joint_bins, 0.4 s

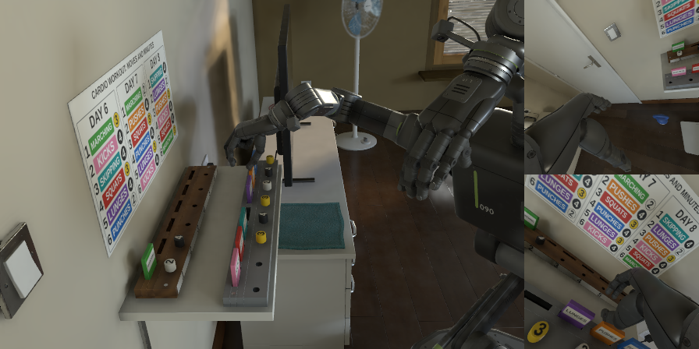R joints 139 86 -100 118 -127 84 -118, 509 -483 966, 28 -18 -94, 78 -53 33, 27, tips 15 26 125, 24 68 125, 6 67 125, -10 40 66, -21 39 60. L joints 154 27 -88 79 99 -99 53, 508 112 1179, 0 0 -100, -100 0 0, 96, tips 15 12 123, 21 -106 124, 4 -106 125, -13 -107 122, -28 -104 102. Torso joints 127. Base. Camera 1011 503 1501, -44 -77 -46, -85 52 -7

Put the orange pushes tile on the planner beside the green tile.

126 154 130 145 122 125 123 71 128 128 128 128 128 128 128 128 128 128 128 128 128 128 128 129 127 128 126 128 127 127 255 128 128 128 128 128 128 128 128 128 128 128 128 128 128 128 126 128 128 128
